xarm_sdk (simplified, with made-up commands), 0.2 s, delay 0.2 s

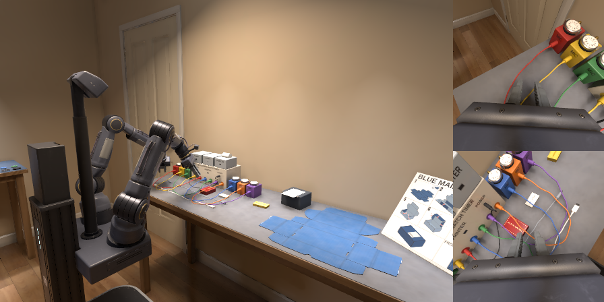R 539 -97 134, 40 -35 -85, -77 -63 -10, 24. L 542 260 90, 38 50 -78, 80 -60 0, 24. Base. Camera -435 -1155 560, 74 64 -20, 65 -76 1
right.set_servo_cartesian([538.5, -96.7, 134.1, -173.2, -31.2, -54.4])
right.set_gripper_position(186)
left.set_servo_cartesian([542.0, 260.1, 89.7, 179.7, -39.0, 53.3])
left.set_gripper_position(188)
base.move(0.0, 0.0, 0.0)

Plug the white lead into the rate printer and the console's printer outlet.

right.set_servo_cartesian([509.3, -173.9, 109.5, -176.1, -29.4, -71.2])
left.set_servo_cartesian([503.7, 239.0, 87.2, 180.6, -42.1, 69.7])
left.set_gripper_position(211)
